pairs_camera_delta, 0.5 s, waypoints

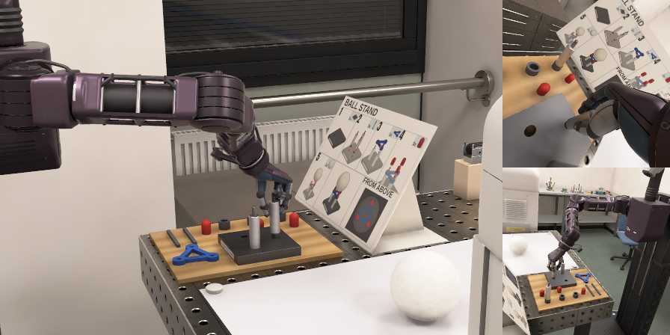R 48 91 1543, 7 98 20, 77 -18 61, 14, tips 14 24 104, 19 48 105, 5 52 105, -8 36 48, -18 35 44. Base. Camera 596, -3 -96 -27

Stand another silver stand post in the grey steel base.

position x=+0 y=+10 z=+3 grip=-14 thumb thumb_x=-1 thumb_y=+6 thumb_z=-2 index index_x=+0 index_y=-1 index_z=+0 middle middle_x=+0 middle_y=-7 middle_z=-3 ring ring_x=+0 ring_y=-1 ring_z=+1 little little_x=+0 little_y=+0 little_z=+0 | base forward=+0 left=+0 turn_left=+0.0
